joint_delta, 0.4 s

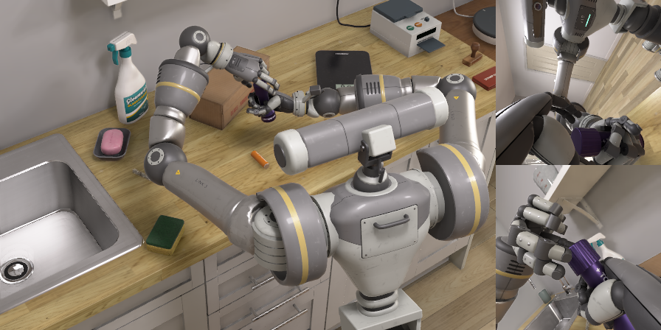R joints 111 36 -103 103 59 15 106, 602 95 209, -34 93 -12, 91 36 19, 0, tips 5 46 95, 16 35 77, 5 31 62, -7 22 59, -14 24 65. L joints 103 31 -54 75 131 -95 -98, 621 58 259, 16 -56 -81, 81 55 -21, 65, tips 12 -1 105, 20 -78 105, 5 -78 105, -8 -34 55, -18 -32 50. Torso joints 196. Camera -750 573 1335, 70 -24 -67, -34 -94 -1

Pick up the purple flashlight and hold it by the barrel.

R476501525502502490470500t508526482i499497499m500497497r499500494l502499494 L398519592545535563328501t500500500i500500500m500500500r500500500l500500500
